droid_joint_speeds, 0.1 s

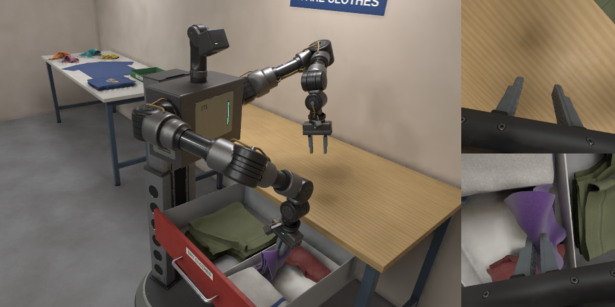R joints 88 1 -123 80 -56 15 93, 489 -49 113, -18 5 -98, -96 23 19, 8. L joints 130 50 -125 137 -69 4 99, 424 324 358, 20 0 -98, -94 -27 -20, 45. Torso joints 727. Base. Camera 917 -947 968, -54 72 -44, 79 61 4

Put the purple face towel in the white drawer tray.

[0.00, 0.06, -0.03, -0.03, 0.03, 0.05, -0.18, 0.96, 0.00, 0.00, 0.00, 0.00, 0.00, 0.00, -0.01, 0.59, 0.000, 0.000, 0.000, 0.00]
